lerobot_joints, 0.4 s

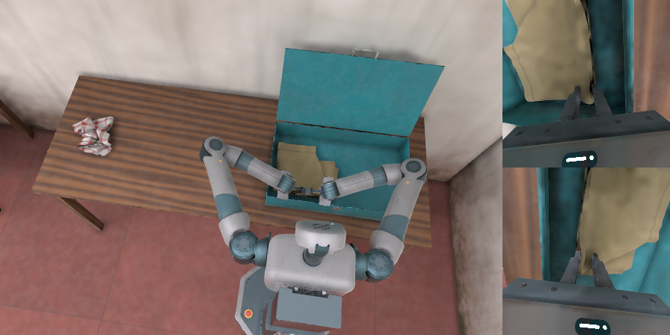R joints 90 26 -110 134 57 -84 26, 478 -83 856, 34 0 -94, 94 -3 34, 28. L joints 90 30 -110 136 56 -83 19, 482 109 856, 34 0 -94, -94 2 -34, 29. Torso joints 687. Base. Camera -250 179 2601, 42 5 -91, 14 -99 1
{"right_j1.pos": 90.2, "right_j2.pos": 25.6, "right_j3.pos": -110.1, "right_j4.pos": 134.4, "right_j5.pos": 57.0, "right_j6.pos": -83.6, "right_j7.pos": 25.6, "right_grip.pos": 22, "left_j1.pos": 89.6, "left_j2.pos": 30.4, "left_j3.pos": -109.9, "left_j4.pos": 135.6, "left_j5.pos": 55.7, "left_j6.pos": -82.8, "left_j7.pos": 19.3, "left_grip.pos": 22, "t1.pos": 686.7, "forward.pos": 0.0, "left.pos": 0.0, "turn_left.pos": 0.0}

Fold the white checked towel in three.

{"right_j1.pos": 93.2, "right_j2.pos": 26.0, "right_j3.pos": -108.1, "right_j4.pos": 134.7, "right_j5.pos": 64.3, "right_j6.pos": -82.5, "right_j7.pos": 23.9, "right_grip.pos": 22, "left_j1.pos": 93.0, "left_j2.pos": 30.9, "left_j3.pos": -108.3, "left_j4.pos": 135.9, "left_j5.pos": 63.3, "left_j6.pos": -81.4, "left_j7.pos": 17.7, "left_grip.pos": 22, "t1.pos": 687.7, "forward.pos": 0.0, "left.pos": -0.1, "turn_left.pos": 0.0}
